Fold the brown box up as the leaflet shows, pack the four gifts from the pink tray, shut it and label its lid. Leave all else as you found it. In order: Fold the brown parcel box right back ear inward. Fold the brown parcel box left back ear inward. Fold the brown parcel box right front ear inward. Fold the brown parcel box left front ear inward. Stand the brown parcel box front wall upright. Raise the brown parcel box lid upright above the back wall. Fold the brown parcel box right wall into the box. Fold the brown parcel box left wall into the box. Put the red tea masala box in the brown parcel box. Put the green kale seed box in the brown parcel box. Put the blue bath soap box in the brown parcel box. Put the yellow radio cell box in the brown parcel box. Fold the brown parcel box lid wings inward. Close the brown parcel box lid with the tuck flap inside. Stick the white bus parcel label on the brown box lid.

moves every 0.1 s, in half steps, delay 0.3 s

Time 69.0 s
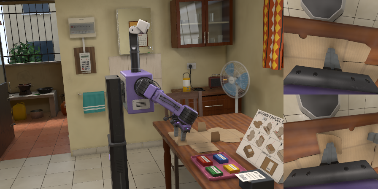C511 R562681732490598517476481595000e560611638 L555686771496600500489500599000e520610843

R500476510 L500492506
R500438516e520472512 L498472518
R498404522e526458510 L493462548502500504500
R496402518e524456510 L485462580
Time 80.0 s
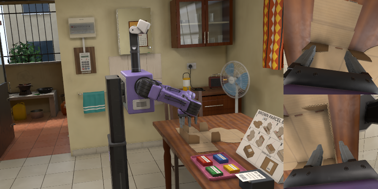C511 R569663752501600501401501484050e570607668 L584669789499600500599501516088e524600846

R510588502e476542504
R512578502500500500484e478534506
R510556502e486524502
R506532500502500500485
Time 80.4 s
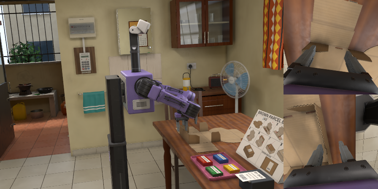C511 R565671752500600500401500484046e568611668 L584669789499600500599501516088e524600846

hold
R502504500500500500485
hold
hold
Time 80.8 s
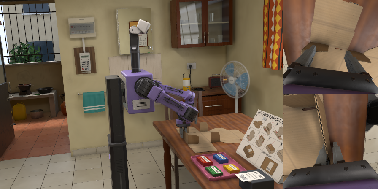C511 R566682752500600500401500484015e565616669 L584669789499600500599501516088e524600846

hold
R496502502
R496510502
R496520500
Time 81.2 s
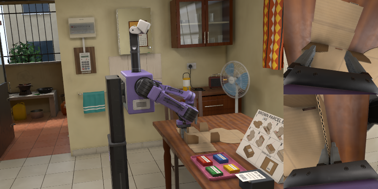C511 R567683752500600500401500486007e565616669 L584669789498600500599502516088e524600846

hold
R496522500
hold
hold
